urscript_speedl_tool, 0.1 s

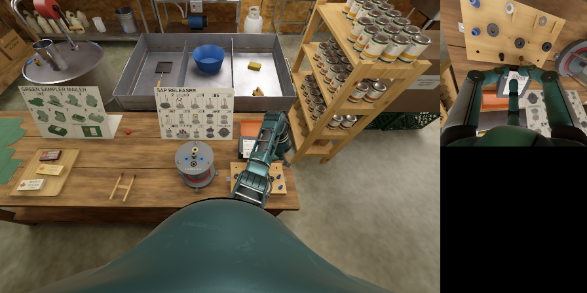R 212 735 408, -20 98 2, -93 -20 30, 20, tips 0 -18 153, 16 9 153, -16 9 152. Base. Head 1 57. Camera 900, 0 84 54, 100 0 0

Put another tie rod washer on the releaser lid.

speedl(in_tool([0.139, -0.136, 0.102, -0.28, 0.07, 1.02]), a=5)
rq_move(220)
set_thumb([0.000, 0.000, 0.000])
set_index([0.000, 0.000, 0.000])
set_middle([0.000, 0.000, 0.000])
set_base([0.000, 0.000, 0.00])
set_head([0.00, 0.00])
